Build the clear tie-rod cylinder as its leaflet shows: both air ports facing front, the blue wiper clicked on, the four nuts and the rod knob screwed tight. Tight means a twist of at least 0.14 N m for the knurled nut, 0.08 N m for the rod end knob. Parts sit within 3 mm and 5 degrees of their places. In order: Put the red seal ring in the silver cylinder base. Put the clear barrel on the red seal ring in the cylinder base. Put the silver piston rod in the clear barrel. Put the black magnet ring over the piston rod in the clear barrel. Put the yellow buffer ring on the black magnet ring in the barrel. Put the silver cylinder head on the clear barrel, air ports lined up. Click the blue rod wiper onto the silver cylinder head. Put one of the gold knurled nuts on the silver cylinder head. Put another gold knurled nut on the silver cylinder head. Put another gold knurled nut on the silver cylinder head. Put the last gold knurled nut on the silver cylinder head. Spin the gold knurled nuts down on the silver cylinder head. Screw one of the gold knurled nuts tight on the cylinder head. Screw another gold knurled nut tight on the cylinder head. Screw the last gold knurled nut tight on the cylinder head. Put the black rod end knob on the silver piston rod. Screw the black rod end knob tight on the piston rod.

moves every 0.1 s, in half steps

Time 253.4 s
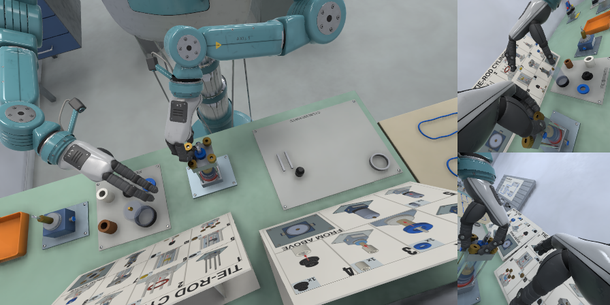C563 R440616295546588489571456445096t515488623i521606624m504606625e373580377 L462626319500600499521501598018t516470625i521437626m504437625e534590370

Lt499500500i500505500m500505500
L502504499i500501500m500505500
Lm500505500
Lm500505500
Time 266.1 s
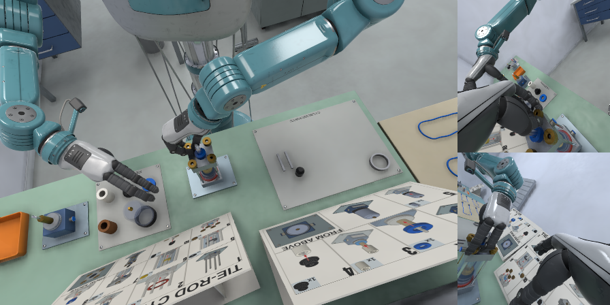C563 R440616295546588489571456445096t515488623i521606624m504606625e373580377 L463626318500600500598500518002t515461623i526438627m504452623e548571356

hold
hold
Lt501478491i494523491m500503498
Lt500490496i496510497m500502499
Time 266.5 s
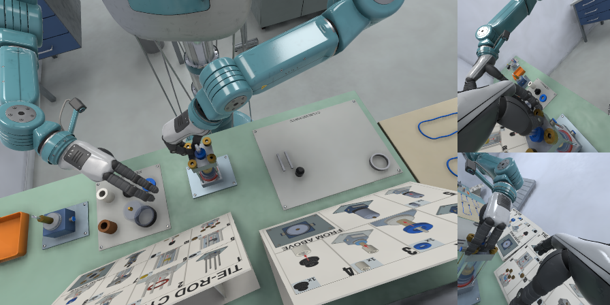C563 R440616295546588489571456445096t515488623i521606624m504606625e373580377 L463626318500600500598500518001t516462623i527438627m505453623e548571356

Lt500501500i499499500m500499500
Li499498500
Lt500501500i500498500m500497500
Lt500501500i500498500m500496501
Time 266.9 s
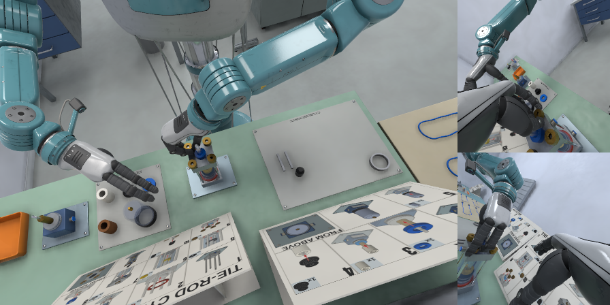C563 R440616295546588489571456445096t515488623i521606624m504606625e373580377 L463626318500600500598500518006t517465624i527435627m504453622e548571356

Lt499502500i500497500m500494501
Lt499510500i499493499m500485502
Lt498513500i497496498m500483501
Lt498513501i495499499m500478502
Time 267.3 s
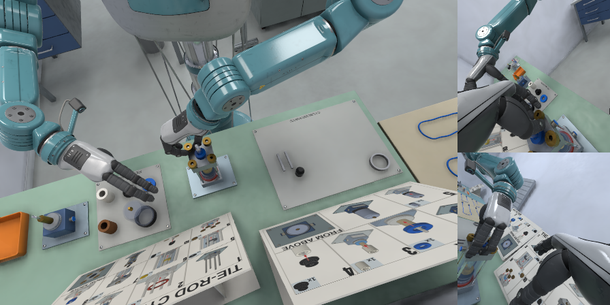C563 R439616295546588489571456445096t515488623i521606624m504606625e373580377 L462626318500600500598500518021t516471623i526430626m504440623e548571356

Lt498511501m500487502
Li497502500m500497501
Lm500503501
Lm500504500
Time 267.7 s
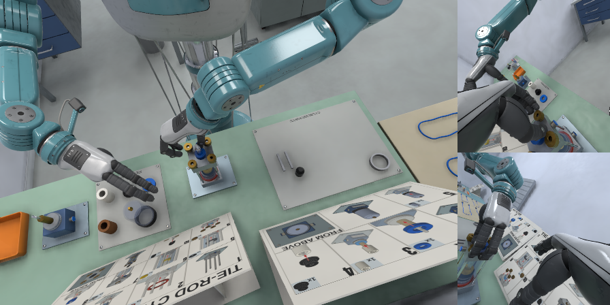C563 R439616295546588489571456445096t515488623i521606624m504606625e373580377 L462626318500600500598500519033t516479624i521432625m504430625e548571356

Lt498503500
Lt498502500
hold
Lt498501501
hold
Lt498500501
hold
hold
Lt497500500
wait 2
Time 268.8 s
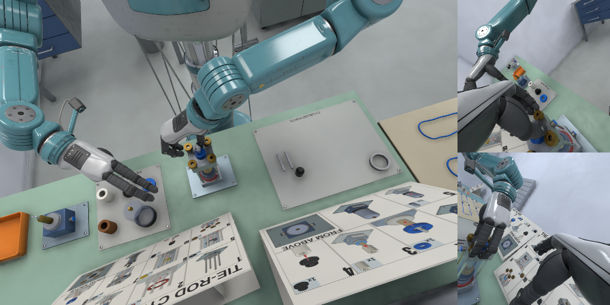C563 R440616295546588489571456445096t515488623i521606624m504606625e373580377 L462626318500600500598500519030t515477625i521432625m504432625e548571356

L498500501500490500500t497500499
L496500502500476500500
L496502502500458500500t498499499
L498502501500446500500
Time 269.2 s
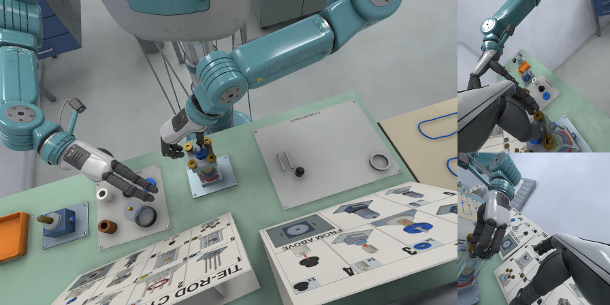C563 R440616295546588489571456445096t515488623i521606624m504606625e373580377 L462626318500600500594500535030t513477624i521432625m504432625e549573358

L498500501500436500500t501498500
L498498501500432500500t502498500
L496500502500430500500
L496500502500430500500
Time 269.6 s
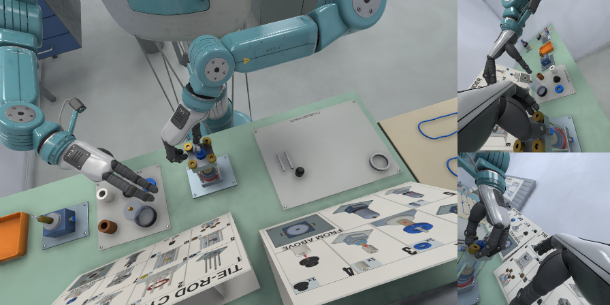C563 R440616295546588489571456445096t515488623i521606624m504606625e373580377 L462626319500600500568500574028t514475624i521432625m504432625e546581363

L499500503500434500500
L499500503498442501500
L498502501499458498500
L498502501499474498500
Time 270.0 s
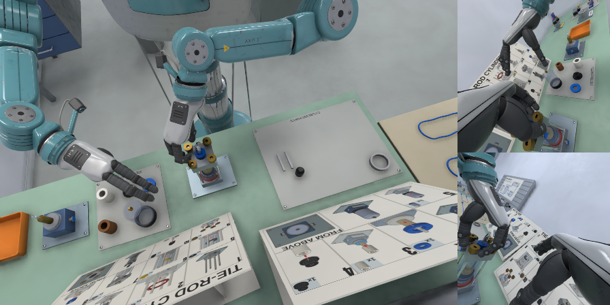C563 R440616295546588489571456445096t515488623i521606624m504606625e373580377 L462626319500600500533500595028t515475624i521432625m504432625e538588368

L500500500500488500500
L502500499500496500500
hold
Lm499500500
hold
